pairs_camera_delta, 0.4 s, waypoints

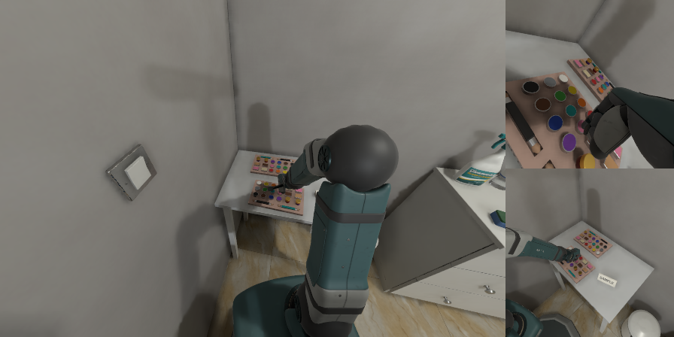R 138 111 829, 0 73 68, 0 -68 73, 0, tips 21 44 80, 17 49 125, 7 43 75. Base. Camera 686, 0 -73 -68

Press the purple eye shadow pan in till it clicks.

position x=-7 y=+31 z=-17 rotation rx=+0.1 ry=-0.9 rz=-0.8 thumb thumb_x=+0 thumb_y=+0 thumb_z=+1 index index_x=+0 index_y=-1 index_z=+0 middle middle_x=+0 middle_y=+0 middle_z=+0
